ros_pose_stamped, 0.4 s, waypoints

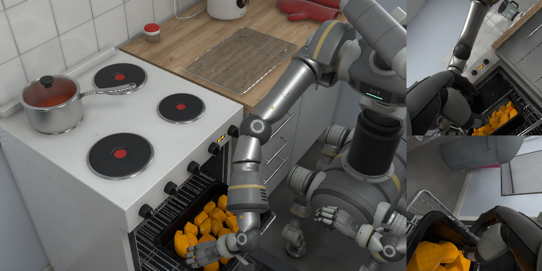R 791 -231 652, -21 -56 -80, 92 -40 4, 27, tips 13 21 104, 17 60 105, 3 61 105, -10 61 102, -24 63 92. L 517 21 756, 0 -74 -67, 0 67 -74, 36, tips 13 -15 105, 18 -64 106, 3 -63 105, -10 -64 102, -23 -66 92. Camera 1376 238 1817, -59 -45 -67, -61 79 0
right_pose: {position: {x: 0.7909, y: -0.2309, z: 0.6524}, orientation: {x: 0.797, y: 0.516, z: -0.252, w: 0.189}}
right_gripper: {position: 0.0269}
right_thumb: {thumb_x: 0.0129, thumb_y: 0.0210, thumb_z: 0.1038}
right_index: {index_x: 0.0173, index_y: 0.0597, index_z: 0.1049}
right_middle: {middle_x: 0.0035, middle_y: 0.0613, middle_z: 0.1047}
right_ring: {ring_x: -0.0102, ring_y: 0.0614, ring_z: 0.1021}
right_little: {little_x: -0.0236, little_y: 0.0629, little_z: 0.0919}
left_pose: {position: {x: 0.5175, y: 0.0208, z: 0.7558}, orientation: {x: -0.002, y: 0.914, z: -0.406, w: 0.000}}
left_gripper: {position: 0.0357}
left_thumb: {thumb_x: 0.0128, thumb_y: -0.0150, thumb_z: 0.1049}
left_index: {index_x: 0.0179, index_y: -0.0636, index_z: 0.1056}
left_middle: {middle_x: 0.0028, middle_y: -0.0629, middle_z: 0.1048}
left_ring: {ring_x: -0.0102, ring_y: -0.0636, ring_z: 0.1020}
left_little: {little_x: -0.0230, little_y: -0.0658, little_z: 0.0916}

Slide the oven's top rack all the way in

right_pose: {position: {x: 0.7631, y: -0.1938, z: 0.6512}, orientation: {x: 0.877, y: 0.400, z: -0.195, w: 0.183}}
right_gripper: {position: 0.0209}
right_thumb: {thumb_x: 0.0128, thumb_y: 0.0225, thumb_z: 0.1047}
right_index: {index_x: 0.0173, index_y: 0.0564, index_z: 0.1057}
right_middle: {middle_x: 0.0035, middle_y: 0.0572, middle_z: 0.1056}
right_ring: {ring_x: -0.0102, ring_y: 0.0569, ring_z: 0.1021}
right_little: {little_x: -0.0227, little_y: 0.0584, little_z: 0.0919}
left_pose: {position: {x: 0.5233, y: 0.0627, z: 0.7844}, orientation: {x: -0.001, y: 0.914, z: -0.407, w: -0.001}}
left_gripper: {position: 0.0358}
left_thumb: {thumb_x: 0.0127, thumb_y: -0.0150, thumb_z: 0.1049}
left_index: {index_x: 0.0179, index_y: -0.0642, index_z: 0.1051}
left_middle: {middle_x: 0.0028, middle_y: -0.0631, middle_z: 0.1049}
left_ring: {ring_x: -0.0101, ring_y: -0.0636, ring_z: 0.1020}
left_little: {little_x: -0.0231, little_y: -0.0656, little_z: 0.0917}
